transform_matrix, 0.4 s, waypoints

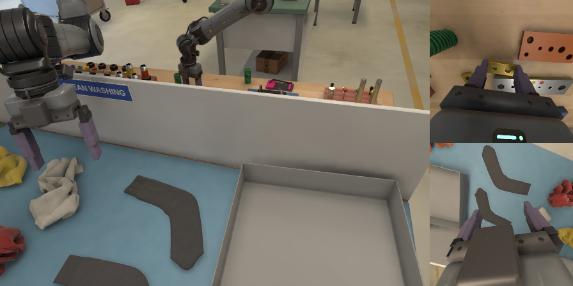R 598 -222 385, 24 0 -97, 0 -100 0, 94. L -154 39 35, 0 0 -100, 63 78 0, 56. Base. Camera 1017 15 727, -75 6 -66, 16 98 -9
right matrix: 0.970 0.001 0.243 0.598 0.001 -1.000 0.000 -0.222 0.243 0.000 -0.970 0.385; gripper: 0.094
left matrix: -0.776 0.631 -0.002 -0.154 0.631 0.776 0.002 0.039 0.003 0.000 -1.000 0.035; gripper: 0.056
base: 0.000 0.000 0.000

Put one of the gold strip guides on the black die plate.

right matrix: 0.970 0.001 0.243 0.598 0.001 -1.000 0.000 -0.221 0.243 0.000 -0.970 0.385
left matrix: -0.439 0.899 -0.001 -0.097 0.899 0.439 0.001 0.149 0.002 0.000 -1.000 0.067; gripper: 0.046
